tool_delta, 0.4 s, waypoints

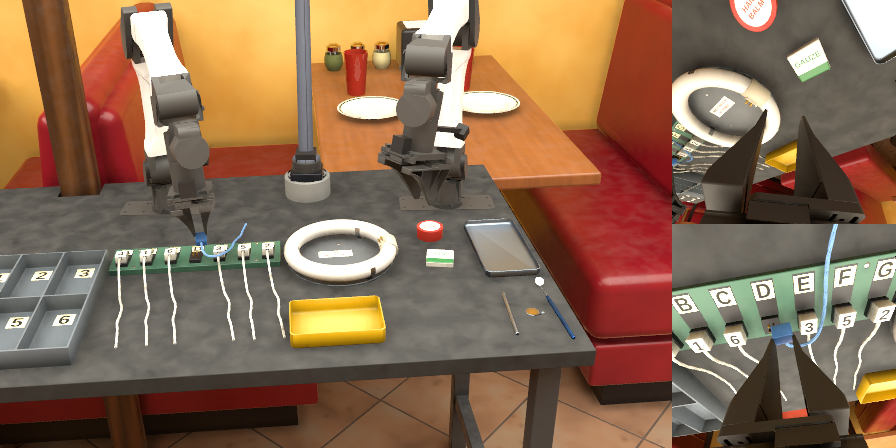R -271 659 1297, 9 98 -16, 99 -7 13, 19. L 144 604 1298, -17 97 -15, 62 -1 -79, 34. Camera 730, -1 45 89, 100 3 0

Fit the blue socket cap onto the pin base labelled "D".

R496496506500497506490 L500500500500500500499
